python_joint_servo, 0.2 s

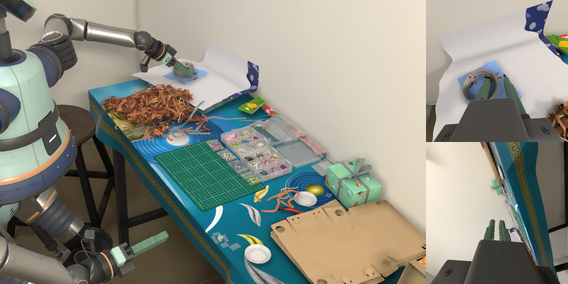R joints 80 60 -125 95 -120 -44 -46, 512 -174 831, 59 81 1, -40 30 -87, 9. L joints 104 123 -114 101 53 -36 37, 299 711 813, 57 49 -66, 64 -77 -1, 32. Torso joints 236. Camera 868 -1152 1808, -20 81 -56, 96 26 4
right.servo_j([1.401, 1.053, -2.175, 1.664, -2.092, -0.768, -0.811])
right.gripper.move(0.009)
left.servo_j([1.814, 2.146, -1.993, 1.765, 0.917, -0.625, 0.639])
left.gripper.move(0.032)
torso.move(0.236)

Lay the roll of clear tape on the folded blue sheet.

right.gripper.move(0.010)
left.servo_j([1.812, 2.147, -1.988, 1.766, 0.920, -0.626, 0.637])
